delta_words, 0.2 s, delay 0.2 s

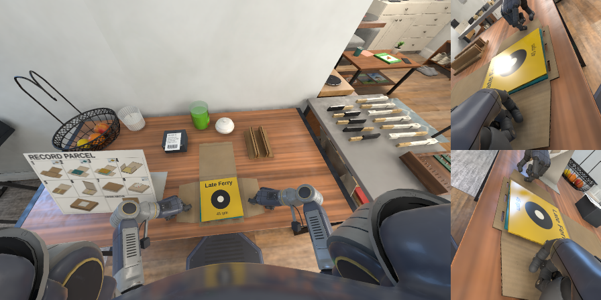R 158 713 183, -9 100 2, -97 -9 24, 27, tips 16 18 106, 16 76 108, 6 43 74, -10 40 66, -22 39 59. L -200 713 149, 7 100 4, -90 8 -43, 27, tips 16 -18 106, 16 -76 108, 6 -43 74, -10 -40 66, -22 -39 60. Base. Camera 711, 0 82 57, 100 0 0

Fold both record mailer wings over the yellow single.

R left 5 down 1 away 1 tipaway 0 close 1t500500500i500500500m500500500r500500501l500500500 L right 6 away 1 tipaway 0 open 1t500500500i499499499m500500500r500500499l500500500 B500500500
